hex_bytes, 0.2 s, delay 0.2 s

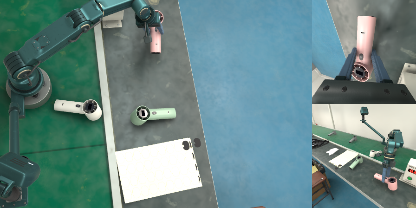R 173 1196 712, 34 92 18, -94 34 5, 38. Camera 1260, 14 93 33, 99 -14 0

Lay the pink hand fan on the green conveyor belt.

8047FE7EE800800800FF6
